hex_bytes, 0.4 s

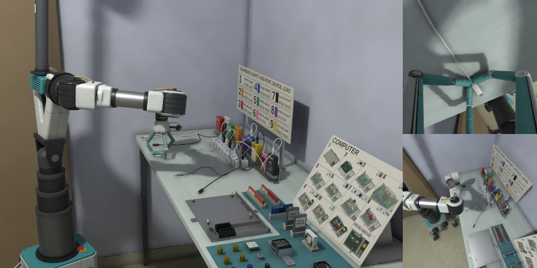R -178 817 2091, -1 100 0, -64 -1 -77, 3, tips 0 -4 166, 10 5 167, -9 4 166. Base. Camera 796, 0 31 95, 100 -1 0

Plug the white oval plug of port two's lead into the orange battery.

8017FF7E8800800800FFF800800800800800800800800800800800800
